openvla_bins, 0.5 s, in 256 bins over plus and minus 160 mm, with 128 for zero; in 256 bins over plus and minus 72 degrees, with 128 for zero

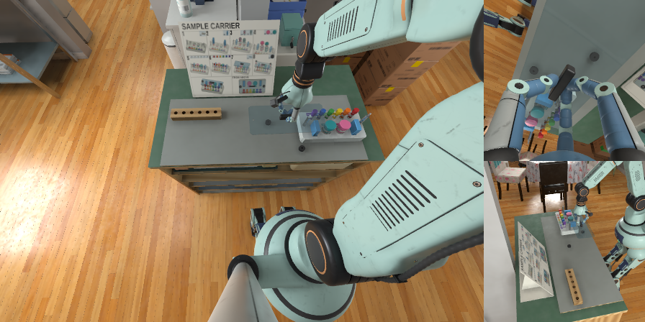R 168 -169 589, 0 36 93, -4 -93 36, 9, tips 0 -18 146, 7 7 143, -7 7 143. Base. Camera 1493, 0 -36 -93

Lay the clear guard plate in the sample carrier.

218 102 119 128 128 129 0 128 128 128 129 128 128 127 127 129 128 128 128
